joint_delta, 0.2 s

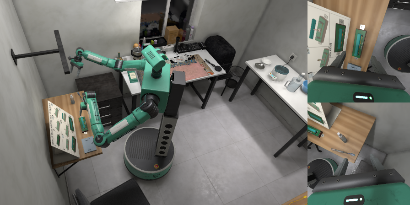R joints 58 20 -21 62 -125 95 -48, 797 -248 1013, 24 44 -87, 89 -46 1, 70. L joints 58 31 -64 107 49 -105 0, 589 143 946, 24 12 -96, -85 -46 -27, 80. Torso joints 683. Base. Camera 94 1255 2459, -3 -66 -75, -99 -8 11

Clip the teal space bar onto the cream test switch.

R500500500499500500500500 L519504478520499496523500
